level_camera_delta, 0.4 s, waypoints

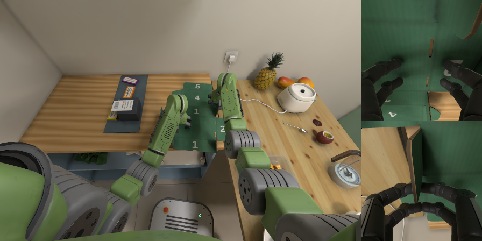R 219 685 604, 3 94 34, -99 0 10, 0, tips 18 -8 130, 18 4 130, -18 6 131, -18 -6 131. L -11 702 456, 2 97 25, -100 0 10, 67, tips 19 42 142, 18 -41 141, -18 -41 143, -18 41 143. Base. Head 8 56. Camera 719, 0 83 56, 100 0 0

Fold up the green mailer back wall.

R498473482501500500500t500511492i500482488m500481487r500518487 L498520498499500500499t499499501i500500502m500500500r500500500 B500500500
